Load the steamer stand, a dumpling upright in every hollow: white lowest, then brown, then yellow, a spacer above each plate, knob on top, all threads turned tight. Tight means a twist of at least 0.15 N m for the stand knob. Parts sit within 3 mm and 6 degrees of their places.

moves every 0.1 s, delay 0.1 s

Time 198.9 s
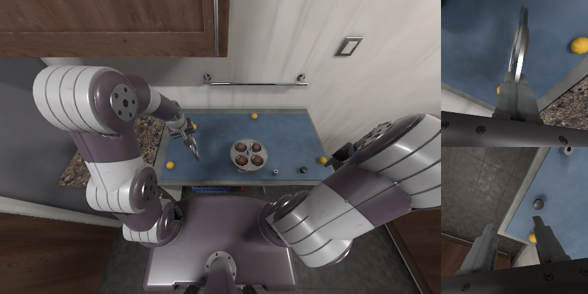C558 R609636310507600505442500581050e557542272 L462643356505594535409519462005e454537292 E500557

L510494501514479489500
L508496501510483488500e500502488
L507496502509485489500
L505496502508489492500
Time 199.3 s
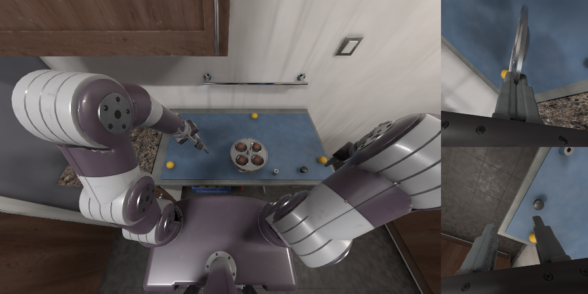C558 R609634310507600505442500581050e556541272 L467640357508585551426540446005e455536286 E500557

L502497501507494494500
Re502495502 L501498500507496495500e497511484
Re502494502 L503499498506497495500e498510487
L505499499505498495500
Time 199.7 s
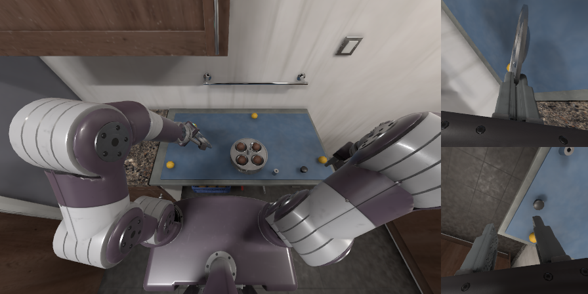C558 R609634310507600505442500581050e557540273 L468640358510580560432549445005e454541279 E500557

L503498500505497495500
L502497501506497495500
L505497501511496493500e502500504
Re499501500 L508495502517495489500e504499511
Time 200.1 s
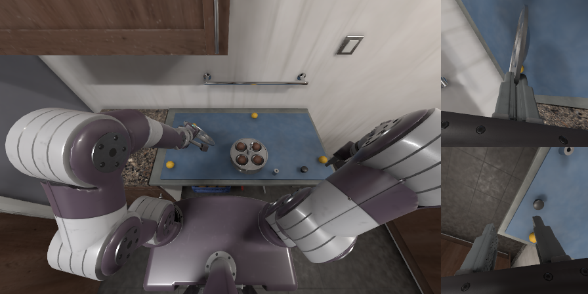C558 R609634310507600505442500581050e557540273 L470639358514571569440561449005e454542278 E500557

L510493502520496487500e505504517
L511493502521498488500e507509523
L512491502521500489500e510515530
L512491501522502491500e512520536
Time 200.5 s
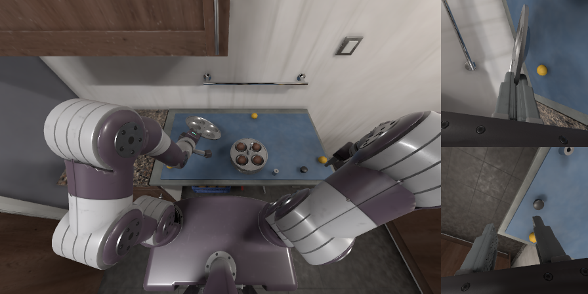C558 R609635310507600505442500581050e557541273 L475636359522543588455584470005e457546288 E500557

L513491500522504492500e512525538
Re499500500 L514491500521506491500e510532533
L515491500521509491500
L516491498520511491500
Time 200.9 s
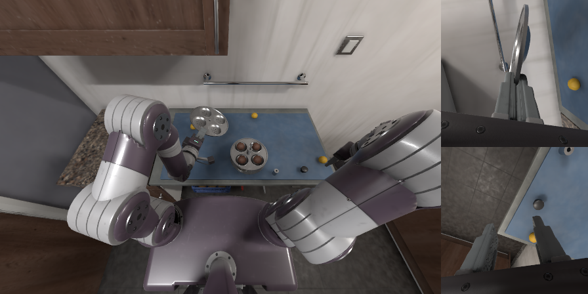C558 R609634310507600505442500581050e557540272 L482632359534510594466594502005e461558302 E500557

L517492497518513491500
L518493497516515492500
L518494496513517493500
L518495495511520493500
